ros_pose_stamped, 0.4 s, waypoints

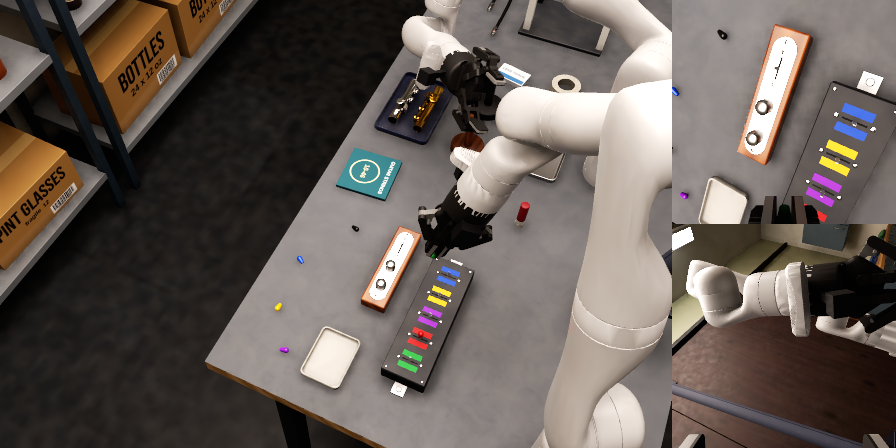R 311 -181 263, -56 78 28, 9 39 -92, 85. L 323 71 177, 30 12 -95, -92 -22 -32, 9. Camera 244 703 1143, 22 -53 -82, -94 -35 -2
right_pose: {position: {x: 0.3112, y: -0.1806, z: 0.2627}, orientation: {x: -0.538, y: -0.267, z: 0.125, w: 0.790}}
right_gripper: {position: 0.0853}
left_pose: {position: {x: 0.3229, y: 0.0712, z: 0.1772}, orientation: {x: -0.778, y: 0.607, z: -0.083, w: 0.143}}
left_gripper: {position: 0.0086}

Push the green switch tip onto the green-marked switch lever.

left_pose: {position: {x: 0.3176, y: 0.1806, z: 0.1142}, orientation: {x: -0.678, y: 0.694, z: 0.115, w: 0.212}}
left_gripper: {position: 0.0000}
